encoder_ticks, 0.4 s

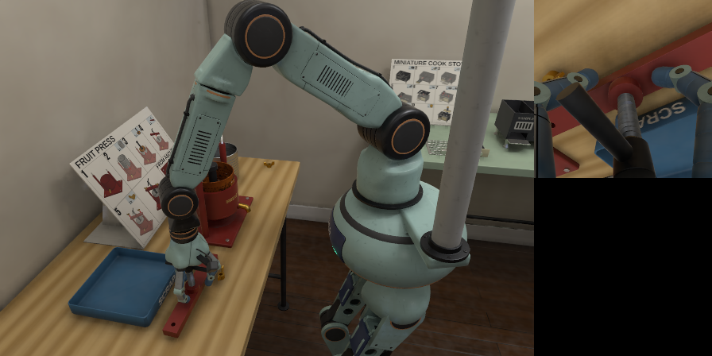R joints -16 44 107 -2 25 3, 462 132 842, 1 0 -100, 97 26 1, 57, tips 0 -35 146, 34 20 146, -31 18 146. Torso joints 322. Base. Camera 291 763 1506, -2 -86 -51, -100 3 -2
1871,2554,3264,2020,2327,2080,57,0,-35,146,34,20,146,-31,18,146,322,0,0,2048

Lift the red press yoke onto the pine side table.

1869,2487,3276,2023,2384,2079,57,0,-36,146,32,18,146,-31,18,146,322,0,0,2048
